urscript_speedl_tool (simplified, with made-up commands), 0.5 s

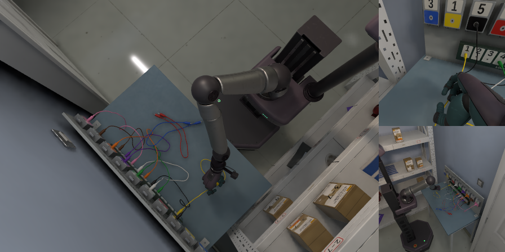R 135 1425 -82, 36 86 -35, -73 2 -68, 8, tips 18 30 106, 18 64 108, 6 43 74, -10 40 66, -22 39 60. Base. Camera 1497, 0 99 15, 100 0 0

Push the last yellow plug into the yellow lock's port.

speedl(in_tool([-0.025, -0.011, 0.066, 0.19, 0.01, -0.36]), a=5)
rq_move(233)
set_thumb([0.000, 0.000, 0.000])
set_index([0.000, 0.000, 0.000])
set_middle([0.000, 0.000, 0.000])
set_ring([0.000, 0.000, 0.000])
set_little([0.000, 0.000, 0.000])
set_base([0.000, 0.000, 0.000])
